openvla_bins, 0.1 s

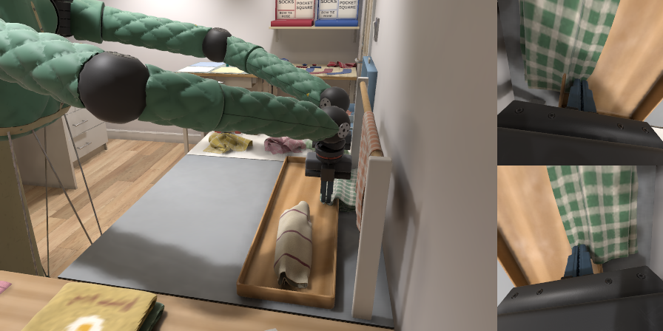R 203 83 1045, 4 86 50, 98 7 -21, 2. L 249 11 1223, 2 93 38, -98 -7 21, 2. Base. Camera 494, -1 -93 -38

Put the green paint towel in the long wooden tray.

128 127 127 128 128 128 3 128 127 127 128 128 128 7 128 128 128
